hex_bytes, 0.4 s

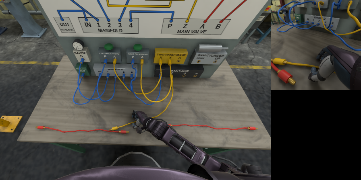R -18 645 228, -58 82 -4, -10 -3 99, 17, tips 14 18 90, 14 60 91, 5 37 62, -9 34 55, -18 33 49. Base. Head 2 56. Camera 1445, 0 83 56, 100 0 0

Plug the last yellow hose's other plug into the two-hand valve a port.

9AC878930800800800C8C800800800800800800800800800800800800800800800800800800800800
